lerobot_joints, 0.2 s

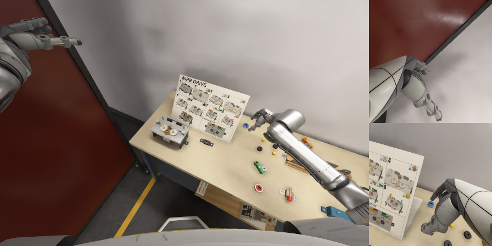R joints 5 49 -21 111 24 -59 75, 598 -389 163, 17 36 -92, 87 -49 -3, 45, tips 12 9 134, 16 93 136, 6 47 80, -11 43 71. L joints 24 73 12 144 -147 76 -41, 552 290 635, 83 -56 -10, -56 -82 -7, 104, tips 9 10 133, 25 -112 135, 6 -113 135, -11 -113 131. Torso joints 889. Base. Camera 129 -4 781, 62 -3 -78, -5 -100 0
{"right_j1.pos": 5.4, "right_j2.pos": 49.0, "right_j3.pos": -20.6, "right_j4.pos": 110.8, "right_j5.pos": 23.8, "right_j6.pos": -58.7, "right_j7.pos": 74.5, "right_grip.pos": 44, "right_thumb_x.pos": 11.7, "right_thumb_y.pos": 8.6, "right_thumb_z.pos": 134.1, "right_index_x.pos": 16.1, "right_index_y.pos": 93.1, "right_index_z.pos": 135.6, "right_middle_x.pos": 6.3, "right_middle_y.pos": 47.3, "right_middle_z.pos": 80.3, "right_ring_x.pos": -10.8, "right_ring_y.pos": 43.2, "right_ring_z.pos": 71.2, "left_j1.pos": 24.2, "left_j2.pos": 72.5, "left_j3.pos": 11.7, "left_j4.pos": 143.8, "left_j5.pos": -147.2, "left_j6.pos": 76.3, "left_j7.pos": -40.8, "left_grip.pos": 100, "left_thumb_x.pos": 8.8, "left_thumb_y.pos": 9.9, "left_thumb_z.pos": 133.1, "left_index_x.pos": 24.9, "left_index_y.pos": -112.5, "left_index_z.pos": 134.8, "left_middle_x.pos": 6.5, "left_middle_y.pos": -112.5, "left_middle_z.pos": 135.3, "left_ring_x.pos": -11.4, "left_ring_y.pos": -113.3, "left_ring_z.pos": 131.3, "t1.pos": 888.5, "forward.pos": 0.0, "left.pos": 0.0, "turn_left.pos": 0.0}

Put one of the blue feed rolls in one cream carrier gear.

{"right_j1.pos": 8.4, "right_j2.pos": 48.0, "right_j3.pos": -20.4, "right_j4.pos": 98.9, "right_j5.pos": 28.6, "right_j6.pos": -48.4, "right_j7.pos": 69.2, "right_grip.pos": 44, "right_thumb_x.pos": 12.0, "right_thumb_y.pos": 9.4, "right_thumb_z.pos": 134.2, "right_index_x.pos": 16.4, "right_index_y.pos": 92.6, "right_index_z.pos": 135.6, "right_middle_x.pos": 6.8, "right_middle_y.pos": 46.7, "right_middle_z.pos": 79.8, "right_ring_x.pos": -10.8, "right_ring_y.pos": 43.1, "right_ring_z.pos": 71.1, "left_j1.pos": 24.2, "left_j2.pos": 72.5, "left_j3.pos": 11.8, "left_j4.pos": 143.8, "left_j5.pos": -147.2, "left_j6.pos": 76.3, "left_j7.pos": -40.8, "left_grip.pos": 100, "left_thumb_x.pos": 8.8, "left_thumb_y.pos": 9.9, "left_thumb_z.pos": 133.1, "left_index_x.pos": 24.9, "left_index_y.pos": -112.5, "left_index_z.pos": 134.8, "left_middle_x.pos": 6.5, "left_middle_y.pos": -112.5, "left_middle_z.pos": 135.3, "left_ring_x.pos": -11.4, "left_ring_y.pos": -113.3, "left_ring_z.pos": 131.3, "t1.pos": 888.5, "forward.pos": -0.1, "left.pos": 0.0, "turn_left.pos": 0.0}
